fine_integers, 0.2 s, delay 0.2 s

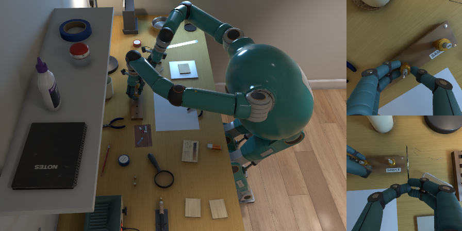R 537 -202 94, 37 0 -93, -2 -100 -1, 0, tips 0 4 134, 12 15 135, -12 14 135. L 606 -80 45, 0 0 -100, -66 -75 0, 19, tips 0 21 144, 12 -15 146, -12 -14 146. Base. Camera 541 1232 1294, -6 -68 -73, -100 8 1
53674,-20206,9446,-30817,355,-5997,0,0,418,13372,1151,1452,13461,-1152,1384,13458,60648,-7983,4488,29368,-11119,73,1885,0,2128,14419,1151,-1543,14616,-1152,-1389,14571,0,0,0

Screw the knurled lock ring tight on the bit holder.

53674,-20198,9455,-30818,354,-5998,0,0,2076,11970,1152,-87,12584,-1152,-118,12554,60479,-7830,4520,31244,2677,27,1855,0,2041,14450,1151,-1513,14640,-1152,-1368,14599,3,1,0
